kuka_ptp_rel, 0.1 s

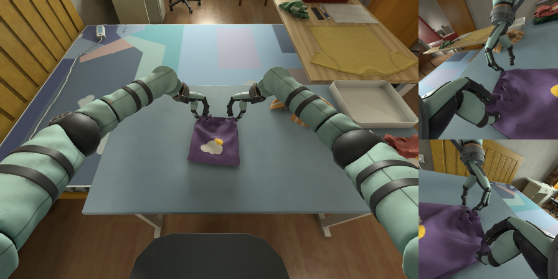R joints 60 28 -42 53 101 -73 8, 592 -93 828, -33 21 -92, 76 64 -13, 23, tips 13 22 104, 18 57 105, 4 57 106. L joints 69 23 -59 47 110 -63 6, 594 28 828, -33 -20 -92, -73 67 12, 22, tips 13 -22 104, 18 -57 105, 3 -57 105. Torso joints 257. Base. Head 0 50. Camera 128 0 1371, 55 0 -83, 0 -100 0

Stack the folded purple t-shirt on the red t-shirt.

R: PTP_REL {A1 0.03, A2 -0.19, A3 0.16, A4 -0.19, A5 -0.88, A6 1.15, A7 -0.63}
R: GRIP(22.5)
L: PTP_REL {A1 0.03, A2 -0.31, A3 0.17, A4 -0.46, A5 -0.55, A6 0.84, A7 -0.81}
L: GRIP(22.4)
